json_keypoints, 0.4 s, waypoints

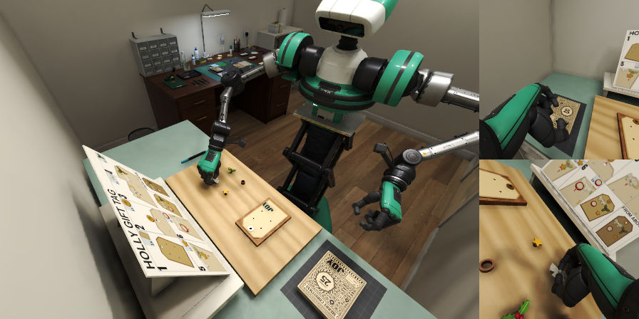R 572 -200 882, 6 0 -100, 96 27 6, 0, tips 17 35 106, 19 55 108, 6 43 69, -10 40 61, -21 40 56. L 490 303 1020, 50 -42 -76, -79 -57 -20, 14, tips 17 -26 106, 17 -68 108, 7 -43 74, -10 -40 66, -21 -39 60. Base. Camera 953 272 1543, -56 -48 -67, -65 76 0
{"right": {"points": [564.8, -200.5, 1002.2, 562.1, -202.8, 881.8, 581.3, -197.4, 883.0], "thumb": [17.2, 34.8, 105.7], "index": [18.6, 55.1, 108.2], "middle": [6.5, 43.5, 69.1], "ring": [-9.6, 40.5, 61.3], "little": [-21.0, 39.9, 55.6]}, "left": {"points": [430.0, 354.0, 1111.1, 476.6, 293.7, 1016.8, 503.6, 313.3, 1023.8], "thumb": [17.0, -26.3, 106.1], "index": [17.4, -67.5, 108.1], "middle": [6.5, -43.3, 74.0], "ring": [-9.6, -39.9, 65.8], "little": [-21.4, -38.7, 59.5]}, "base": [0.0, 0.0, 0.000]}

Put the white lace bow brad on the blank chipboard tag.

{"right": {"points": [563.1, -201.0, 1022.9, 561.7, -202.4, 902.5, 580.9, -197.1, 903.9], "thumb": [17.3, 37.8, 104.1], "index": [19.6, 49.9, 105.5], "middle": [6.5, 43.5, 65.2], "ring": [-9.6, 41.4, 58.5], "little": [-21.2, 40.7, 52.9]}, "left": {"points": [429.9, 354.0, 1111.2, 476.3, 293.6, 1016.9, 503.6, 313.4, 1023.9], "thumb": [16.7, -25.5, 106.7], "middle": [6.5, -43.3, 74.1], "ring": [-9.7, -39.8, 65.7], "little": [-21.4, -38.5, 59.6]}, "base": [-0.2, -0.2, 0.000]}
